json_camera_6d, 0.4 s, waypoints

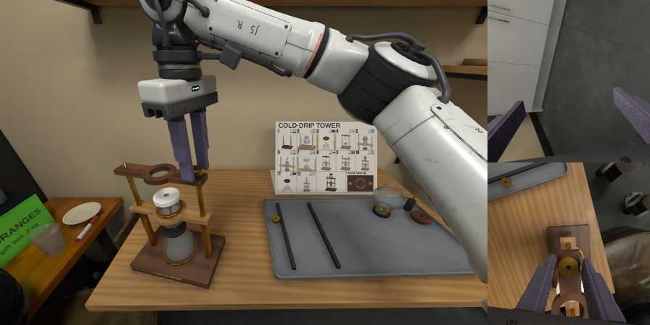R -96 12 370, 0 87 50, -41 45 -79, 37. L 185 891 11, 85 35 40, -41 91 6, 128. Base. Head -24 30. Camera 1380, 0 -87 -50
{"right": {"position": [-0.096, 0.012, 0.370], "rotation": [0.910, 0.204, -0.361, -0.415, 0.452, -0.790], "gripper": 0.037}, "left": {"position": [0.185, 0.891, 0.011], "rotation": [0.344, 0.209, -0.915, -0.406, 0.912, 0.056], "gripper": 0.128}, "base": [0.000, 0.000, 0.000], "head": [-0.425, 0.520]}

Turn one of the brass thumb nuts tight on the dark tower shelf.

{"right": {"position": [-0.096, 0.013, 0.370], "rotation": [0.910, 0.203, -0.362, -0.415, 0.452, -0.790], "gripper": 0.000}, "left": {"position": [0.185, 0.891, 0.011], "rotation": [0.344, 0.209, -0.915, -0.406, 0.912, 0.056], "gripper": 0.128}, "base": [0.000, 0.000, 0.000], "head": [-0.423, 0.521]}
